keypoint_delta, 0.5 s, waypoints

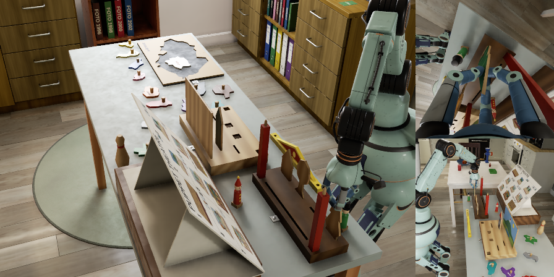R 347 875 945, -1 100 0, -94 -1 -35, 1, tips 0 -9 146, 6 6 144, -5 6 144. Base. Camera 1878, 0 58 82, 100 -1 0

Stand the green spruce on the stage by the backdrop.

R506426558515501506471498490t500526483i475483478m521479479 B500500500
